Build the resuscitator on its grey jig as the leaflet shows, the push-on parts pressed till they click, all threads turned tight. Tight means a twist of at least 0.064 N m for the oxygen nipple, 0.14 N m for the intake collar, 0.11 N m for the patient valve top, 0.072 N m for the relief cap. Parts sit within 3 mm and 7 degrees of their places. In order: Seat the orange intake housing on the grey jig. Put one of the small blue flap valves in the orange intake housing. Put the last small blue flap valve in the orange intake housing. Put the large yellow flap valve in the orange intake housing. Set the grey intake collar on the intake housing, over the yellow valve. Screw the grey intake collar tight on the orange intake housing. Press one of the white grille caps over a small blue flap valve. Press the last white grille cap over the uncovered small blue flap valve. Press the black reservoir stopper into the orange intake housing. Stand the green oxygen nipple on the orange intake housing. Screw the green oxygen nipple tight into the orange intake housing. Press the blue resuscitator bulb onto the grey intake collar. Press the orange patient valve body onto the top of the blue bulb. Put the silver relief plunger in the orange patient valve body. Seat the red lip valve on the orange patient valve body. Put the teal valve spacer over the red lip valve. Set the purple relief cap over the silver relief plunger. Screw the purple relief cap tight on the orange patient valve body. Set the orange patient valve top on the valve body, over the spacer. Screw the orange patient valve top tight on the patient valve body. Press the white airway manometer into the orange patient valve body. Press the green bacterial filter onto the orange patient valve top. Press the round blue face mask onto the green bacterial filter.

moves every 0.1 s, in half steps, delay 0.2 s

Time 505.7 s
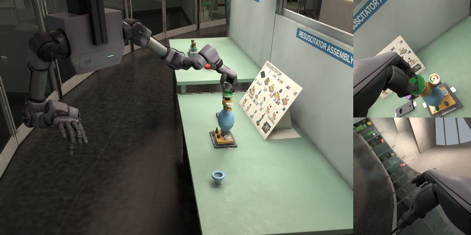C527 R413643479526565429558431457096t515488623i526605624m505606625r484606622l460602603e333660576 L565654628502600497400501493012t514470624i521444625m505442624r488456556l472460551e496633694

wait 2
L496516500
L494502502
L497496502
L500496500
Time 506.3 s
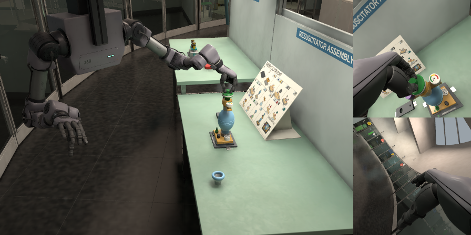C527 R413643479526566429558431457096t515488623i526605624m505606625r484606622l460602603e333660576 L564654629501600498400501493012t513470624i521445625m505442624r488456556l472460551e496633694

hold
L500496500
L500496500
hold
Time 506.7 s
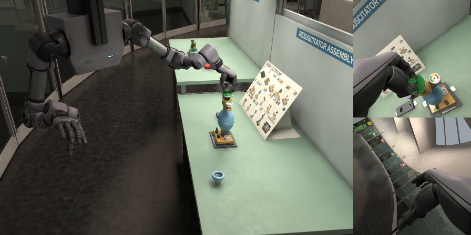C527 R412643479526566429558431457096t515488623i526605624m505606625r484606622l460602603e333660575 L564653629501600498400501493012t513470624i521444625m505442624r488456556l472460551e496632694

Lt506462483i498520491m500517491
Lt502486496i499507497m500506497
Lt500501500i500499500m500499500
hold
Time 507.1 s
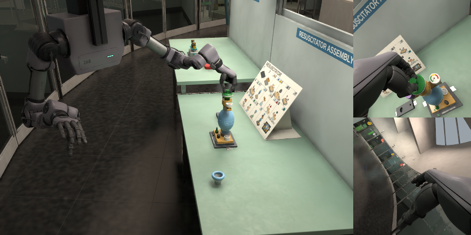C527 R412643479526565429558431457096t515488623i526605624m505606625r484606622l460602603e333660575 L564653629501600498400501493012t513470624i521444626m505441625r488456556l472460551e496632695

hold
L500498500t500500499i500500499m500500499
Lt500502499i500498499m500498499
Lt501504500i501491500m500493500r500501503l500501502
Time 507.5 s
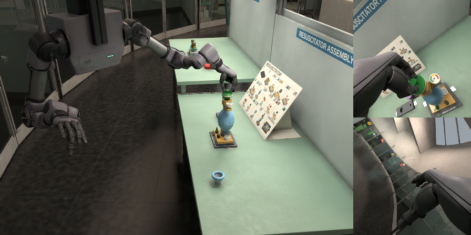C527 R412643479526566429558431457096t515488623i526605624m505606625r484606622l460602603e333660575 L564653629501600498400501493017t513473624i521442626m505439625r488456556l472460551e496631695

Lt501507500i501487500m500488500r500501505l500501504
Lt501508501i501487501m500488501r500501505l500501504
Lt501508500i501489500m500489500r500501505l500501505
Lt501509500i501490500m500490500r500501504l500501504
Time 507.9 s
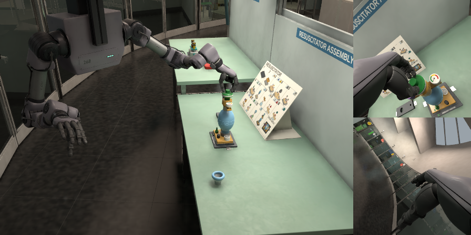C527 R412643479526566429558431457096t515488623i526605624m505606625r484606622l460602603e333660575 L564653629501600498400501493032t514478624i522432625m505430625r488458559l473461554e496631695

Lt501510500i501489500m500490500r500502504l500501504
Lt500511500i501489500m500489500r500502503
Lt500511500i501489500m500489500r500501502
Lm500493500
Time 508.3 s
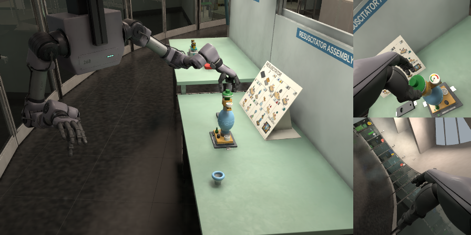C527 R412643479526566429558431457096t515488623i526605624m505606625r484606622l460602603e333660575 L564653629501600498400501493056t515489624i524418626m505417625r489459564l473462559e496631695

Lt500504500
hold
Li500499500
L500496500
L500490500
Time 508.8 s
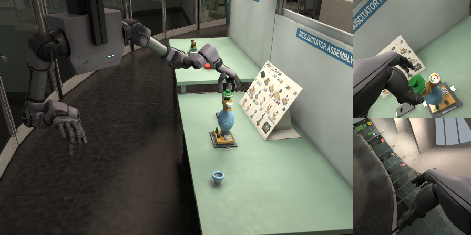C527 R412643479526566429558431457096t515488623i526605624m505606625r484606622l460602603e333660575 L564653629501600498400501493074t515498624i524409626m505409625r489460566l473462559e496631695

L500476496500504500500
L498468485500508500500
L494490461500516500500
L486520433500524500500
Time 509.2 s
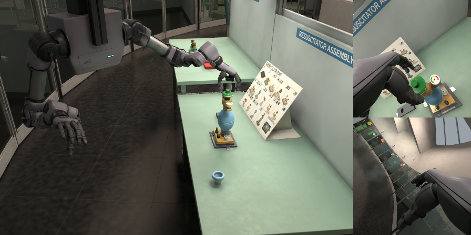C527 R412643479526566429558431457096t515488623i526605624m505606625r484606622l460602603e333660575 L564649628501600498400501495074t515498624i525409626m505409625r489460566l473462559e498629696

L480542416501530502500
L481554410500534500500
L484558411502534499500
L482560412502534499500
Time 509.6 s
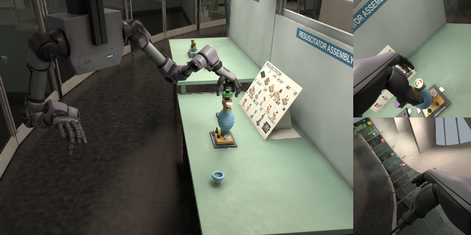C527 R412643479525565429558431457096t515488623i526605624m505606625r484606622l460602603e333660576 L561654613500600498401500515074t515498624i525409626m505409625r489460566l473462559e493646676

L481562410500536500500
L481566410500536500500
L483562414501536497500
L483562414499536498500
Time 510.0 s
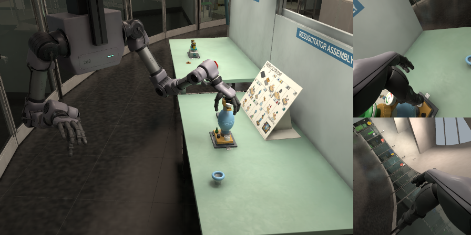C527 R412643479525565429558431457096t515488623i526605624m505606625r484606622l460602603e333660576 L557668593499600499409500541074t515498624i525409626m505409625r489460566l473462559e481657653

L482564412500536500500
L482566412500536500500
L483564414500534500500
L483564414500534500500
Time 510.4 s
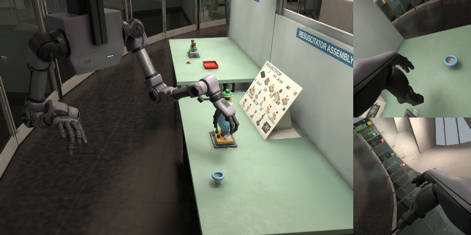C527 R412643479525565429558431457096t515488623i526605624m505606625r484606622l460602603e333660576 L553682573499600499423500564074t515498624i525409626m505409625r489460566l473462559e474659637

L484562415499534498500
L482564416499536498500
L484560423499532498500
L486552430500528500500
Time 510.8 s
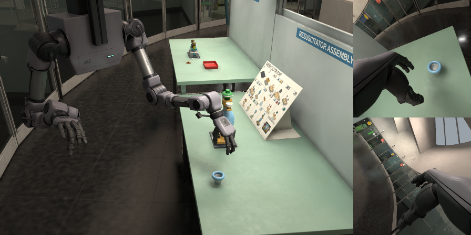C527 R412643479526565429558431457096t515488623i526605624m505606625r484606622l460602603e333660576 L549696554500600500443500582074t515498624i525409626m505409625r489460566l473462559e472656624

L491540444500524500500
L492534453500520500500
L495526465499514498500
L497518476499510498500
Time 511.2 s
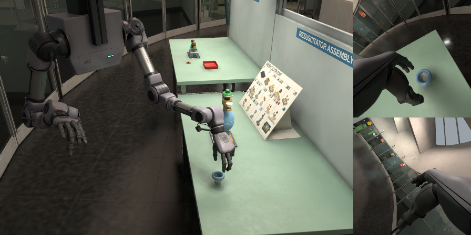C527 R412643479526565429558431457096t515488623i526605624m505606625r484606622l460602603e333660576 L546706539500600500462499592074t515498624i525409626m505409625r489460566l473462559e475649613

L498510489
hold
L498500501
hold
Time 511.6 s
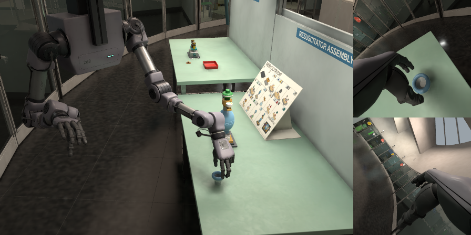C527 R412643479526565429558431457096t515488623i526605624m505606625r484606622l460602603e333660575 L545710535500600500467500595074t515498624i525409626m505409625r489460566l473462559e478645608

L500500500
hold
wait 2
L496512498t500495500i500502500m500504500
L492524498t500494500i500504500m500505500
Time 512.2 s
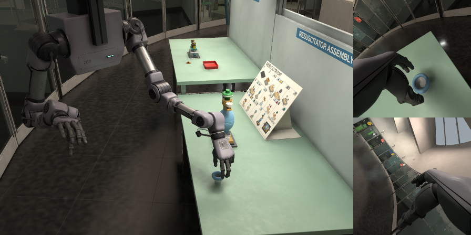C527 R412643479526566429558431457096t515488623i526605624m505606625r484606622l460602603e333660575 L545710535500600500467500594074t515498624i525409626m505409625r489460566l473462559e478646608

L489528498t500494500m500505500
L492522498t500494500i500504500m500505500
L497514499t500495500i500504500m500505500
L500510500t500495500i500504500m500505500
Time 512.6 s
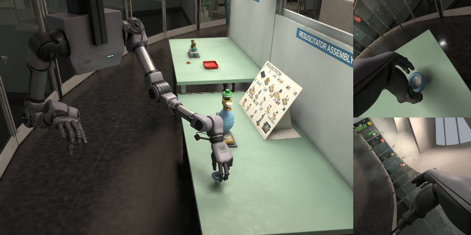C527 R412643479526566429558431457096t515488623i526605624m505606625r484606622l460602603e333660575 L543715535500600500467500594064t515492624i524412626m505414625r489460566l473462559e477645608

Lt500496500i500504500m500505500
L502502499t500496500i500504500m500505500
Lt500501500i500505500m500501500
L500500500i500505500m500499500
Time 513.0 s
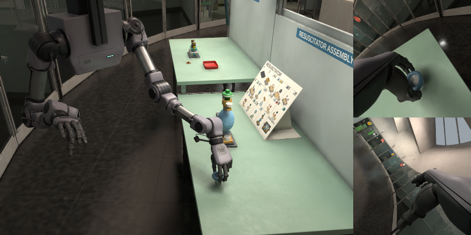C527 R412643479526566429558431457096t515488623i526605624m505606625r484606622l460602603e333660575 L543716535500600500467500594054t515487624i524417626m505419625r489460566l473462559e477645607

Li500505500
L498498501t500499500i500501500m500501500
L500492500t501483498i500507499m500508498r500500499l500500499
L501476502498498501500t503466493i499514497m500516496r500500497l500500497
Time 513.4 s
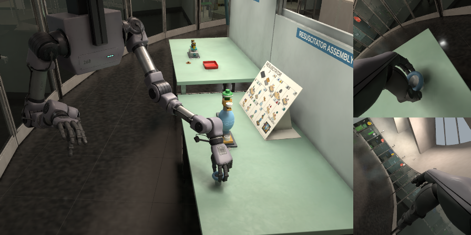C527 R412643479526566429558431457096t515488623i526605624m505606625r484606622l460602603e333660575 L543716535500600500467500594054t515489624i523422626m505419625r489460566l473462559e478645607

L502458506498494501500t504457487i498521495m500520494
L506444525501486502500r500500497
L509436544501478502500t504458487i498523495m500522494r500500497l500500498
L514432562500472500500l500500498
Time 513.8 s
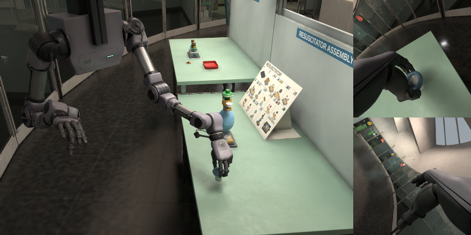C527 R412643479526566429558431457096t515488623i526605624m505606625r484606622l460602603e333660575 L543709536500600499464501593047t514484624i523423625m505421625r489460563l473462557e476647609

L517430575500470500500t505458486r500500497l500500498
L517430579500468500500t506458486r500499497l500499498
L519428585502466499500
L518432584501466502500t507457486r500499498l500499498
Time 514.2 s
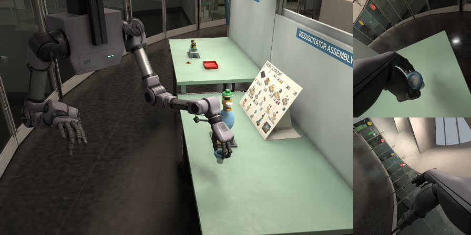C527 R412643479526566429558431457096t515488623i526605624m505606625r484606622l460602603e333660575 L546694550500600499445501583047t513485624i523424625m505422625r489460560l473462554e471654618

L519432585501466502500
L521432586501466502500r500499498l500499498
L521432586501468502500
L520432587503468501500
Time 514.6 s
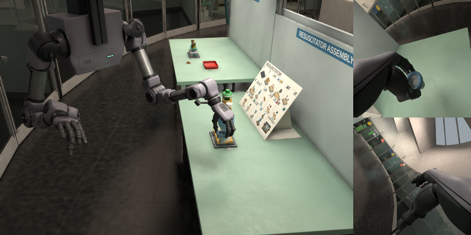C527 R412643479526566429558431457096t515488623i526605624m505606625r484606622l460602603e333660575 L550679568500600499425501567047t514485624i523423625m505422625r488459557l473461552e471658629

L520432587502466499500
L520434587500466500500
L520434587501468502500
L521434589501468502500
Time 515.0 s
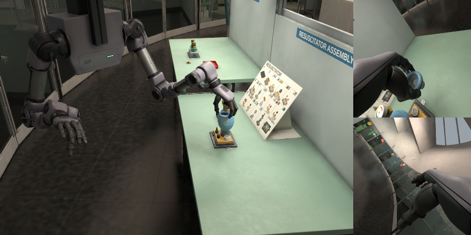C527 R412643479526566429558431457096t515488623i526605624m505606625r484606622l460602603e333660575 L554664587501600499411501546047t514485624i523423625m505422625r488458556l472460551e477658641

L521434589501466502500
L520436587500466500500
L519440585502468499500
L519448578501472502500
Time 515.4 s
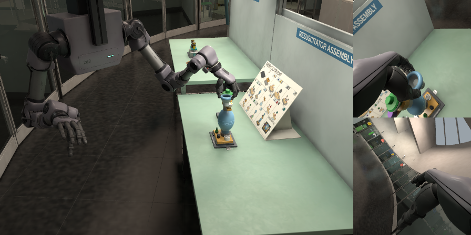C527 R412643479526566429558431457096t515488623i526605624m505606625r484606622l460602603e333660575 L558650607500600499402500522047t514485624i523423625m505422625r488458556l472460551e489652659

L516456570501476502500
L514468562500480500500
L510482548500484500500
L507498529500488500500
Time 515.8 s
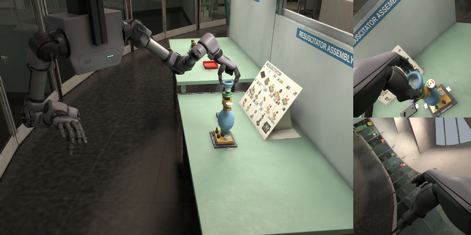C527 R412643479526566429558431457096t515488623i526605624m505606625r484606622l460602603e333660575 L562639623500600500400500501047t514485624i523423625m505422625r488458556l472460551e501635682

L503512512500492500500
L500512504
hold
hold
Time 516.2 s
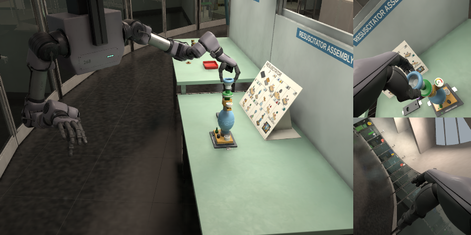C527 R412643479526565429558431457096t515488623i526605624m505606625r484606622l460602603e333660575 L563639629500600500400500493047t514485624i523423625m505422625r488458556l472460551e504621697

hold
hold
hold
hold
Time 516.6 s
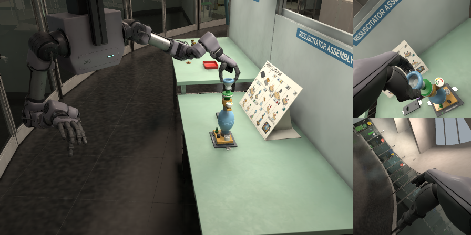C527 R412643479526565429558431457096t515488623i526605624m505606625r484606622l460602603e333660575 L563639629500600500400500493047t514485624i523423625m505422625r488458556l472460551e503620698

L499504498
L499508498
L499508498501500502500
L500506500t507457485r500499500
L500506500
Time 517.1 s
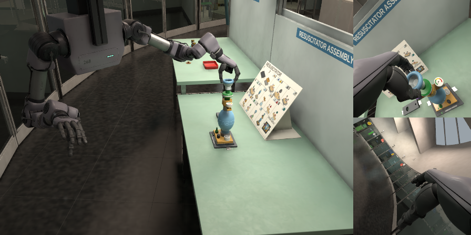C527 R412643479526566429558431457096t515488623i526605624m505606625r484606622l460602603e333660575 L563640629500600500400500493047t514485624i523423625m505422625r488458556l472460551e503622697

L500506500
L498506501
hold
hold
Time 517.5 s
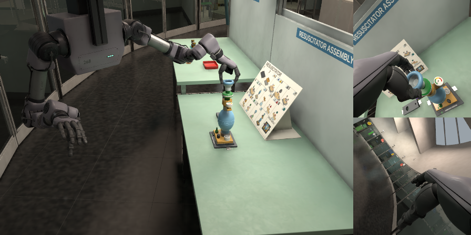C527 R412643479526566429558431457096t515488623i526605624m505606625r484606622l460602603e333660575 L563641629500600501400500493047t516485624i523423625m505422625r488457556l472460551e502625695

hold
L500506500t505454483i498524494m500523492
L500512500t505452481i498526493m500525492
L500514500t505451481
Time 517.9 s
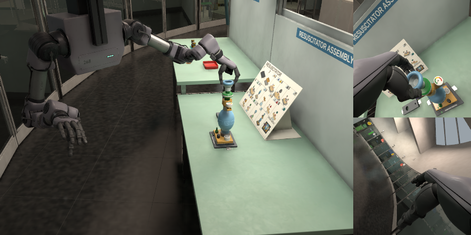C527 R412643479526566429558431457096t515488623i526605624m505606625r484606622l460602603e333660575 L563642629500600501400500493047t516484624i523423625m505422625r488457556l472460551e502624695

L502514499t505451480m500525491
L502514499
L500514500
L498518501
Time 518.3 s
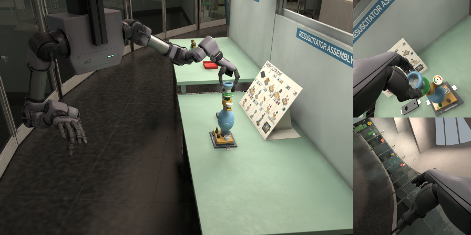C527 R412643479526566429558431457096t515488623i526605624m505606625r484606622l460602603e333660575 L563645629500600501400500493047t515484624i523423625m505422625r488457556l472460551e501627695

L498524501
L496528500
L494530502
L495530503
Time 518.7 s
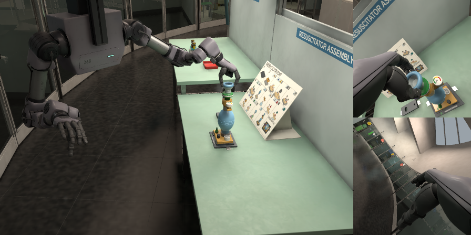C527 R413643479526565429558431457096t515488623i526605624m505606625r484606622l460602603e333660576 L564646629500600500400500493045t515484624i523425625m505423624r488457556l472460551e500629694

hold
hold
L492514503
L492500503
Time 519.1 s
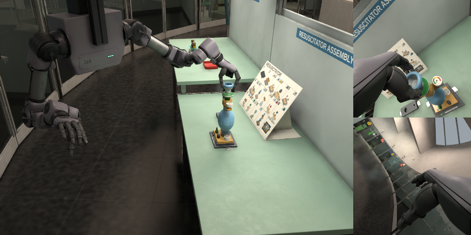C527 R413643479526565429558431457096t515488623i526605624m505606625r484606622l460602603e333660576 L564646629501600500400501493045t515485624i523426625m505424624r488457556l472460551e499629693

L497498502
L498496501
hold
hold
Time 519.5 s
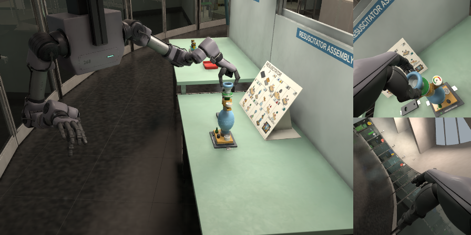C527 R412643479526566429558431457096t515488623i526605624m505606625r484606622l460602603e333660575 L563645629500600501400500493045t515485624i523425625m505423624r488457556l472460551e500628694

Lt503461488i499518496m500518495
Lt501486498i500506499m500507499
Lt500501500i500499500m500501500
Lm500499500
hold
Lt500500499i500499500
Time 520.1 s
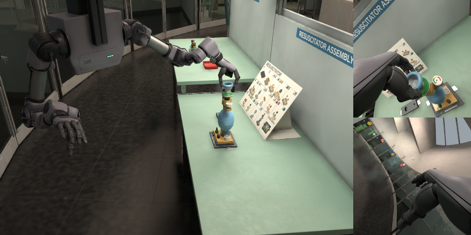C527 R412643479526565429558431457096t515488623i526605624m505606625r484606622l460602603e333660575 L563645629500600501400500493048t516486624i523424625m505422625r488457556l472460551e500628694

Lt500502500i500498500m500498500
Lt500506500i501494500m500494500r500501503l500501502
Lt500508500i501489500m500488500r500501505l500501504
Lt500508500i501488500m500488500r500501505l500501504
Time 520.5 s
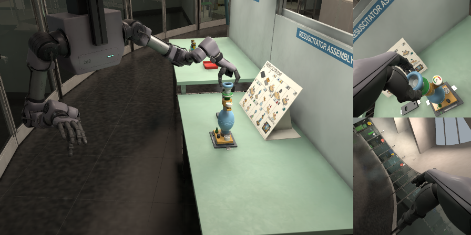C527 R412643479526566429558431457096t515488623i526605624m505606625r484606622l460602603e333660575 L563645629500600501400500493053t516488624i523421625m505419625r488457556l472460551e500627694

Lt500508500i501489500m500489500r500501505l500501505
Lt499508500i501490500m500490500r500501505l500501504
Lt500508500i501492500m500491500r500501504l500501503
Lm500495500r500501503l500500502
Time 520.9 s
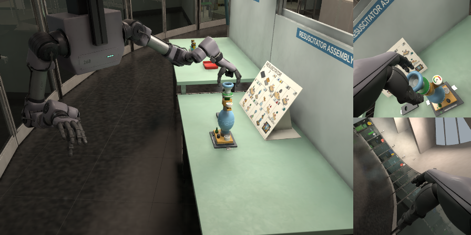C527 R412643479526566429558431457096t515488623i526605624m505606625r484606622l460602603e333660575 L563645629500600501400500493077t515498624i525407625m505405625r489459562l473462557e500627694

Lt500503500i500499500m500499500l500500501
Li500501500m500501500
L500498500m500502500
L500496500m500502500
L500490500
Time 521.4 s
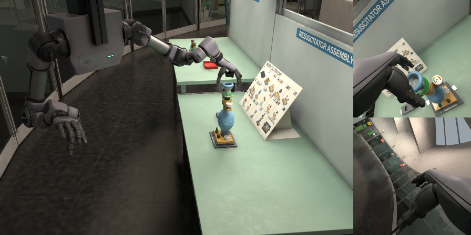C527 R412643479526566429558431457096t515488623i526605624m505606625r484606622l460602603e333660575 L563645629500600501400500493090t515505624i525401625m505399625r489460566l473462559e500627694

L500478500
L500464500
L500450500
L500440500
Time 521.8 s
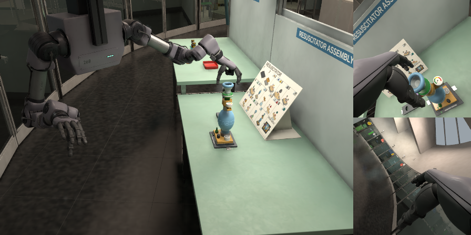C527 R412643479526566429558431457096t515488623i526605624m505606625r484606622l460602603e333660575 L563641629500600501400500493089t515505624i525402625m505401625r489460566l473462559e502625695

L501432502
L500430500
L500436500
L500448500
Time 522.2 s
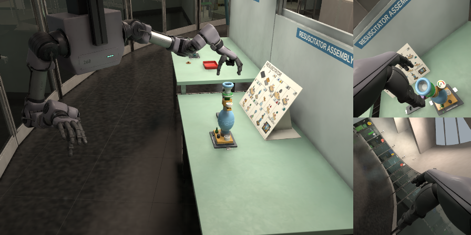C527 R412643479526566429558431457096t515488623i526605624m505606625r484606622l460602603e333660575 L563628629500600501400500493089t515505624i525402625m505401625r489460566l473462559e507614697

L500458500
L500468500
L500484500
hold
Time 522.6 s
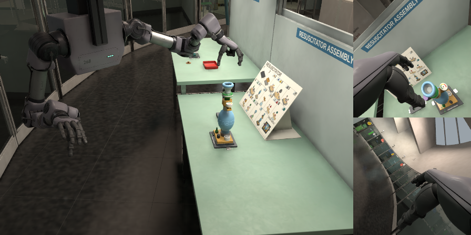C527 R412643479526566429558431457096t515488623i526605624m505606625r484606622l460602603e333660575 L563617629500600500400500493089t515505624i525402625m505401625r489460566l473462559e511613692

hold
hold
hold
hold
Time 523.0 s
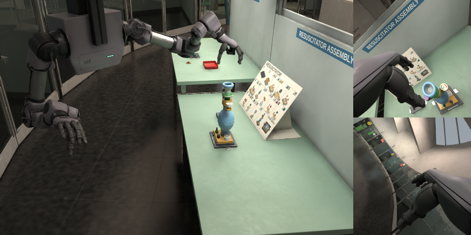C527 R412643479526566429558431457096t515488623i526605624m505606625r484606622l460602603e333660575 L563615629500600501400500493089t515505624i525402625m505401625r489460566l473462559e512614690

hold
hold
hold
hold
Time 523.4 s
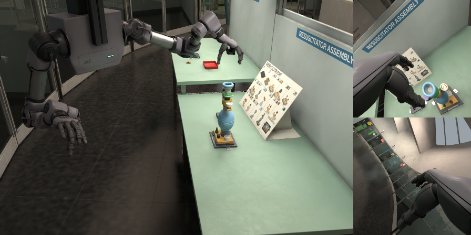C527 R412643479526566429558431457096t515488623i526605624m505606625r484606622l460602603e333660575 L563616629500600501400500493089t515505624i525402625m505401625r489460566l473462559e512614690

hold
hold
hold
hold
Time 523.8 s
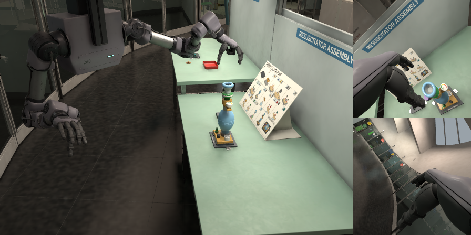C527 R412643479526566429558431457096t515488623i526605624m505606625r484606622l460602603e333660575 L563616629500600501400500493089t515505624i525402625m505401625r489460566l473462559e512614690

done
